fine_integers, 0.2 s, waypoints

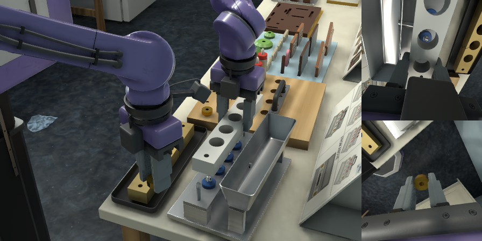R 518 -77 197, 0 0 -100, 96 -28 0, 26. L 515 202 143, 0 1 -100, -99 -11 0, 44. Base. Camera 901 -550 724, -47 68 -57, 83 55 -3
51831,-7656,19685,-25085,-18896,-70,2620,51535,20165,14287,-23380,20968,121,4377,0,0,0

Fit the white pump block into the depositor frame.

51791,-7648,19720,-25083,-18894,-80,0,51244,18055,12983,-23336,21096,38,3358,-4,-2,-3
